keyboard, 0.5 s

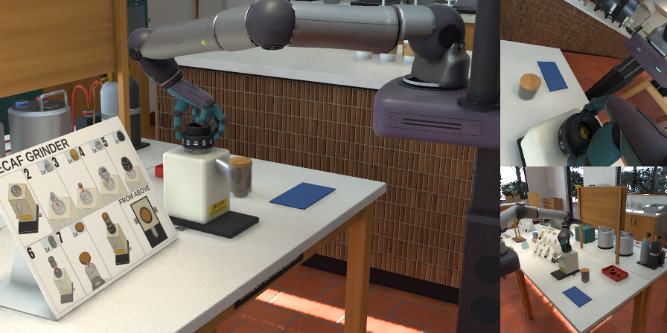R -116 467 1727, 0 100 2, 100 0 6, 67, tips 13 6 124, 24 88 125, 7 88 125, -10 43 56, -22 41 51. Base. Camera 675, 0 30 95, 100 -1 0

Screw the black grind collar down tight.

> d1 f1 e57 x15 thumb 1 0 0
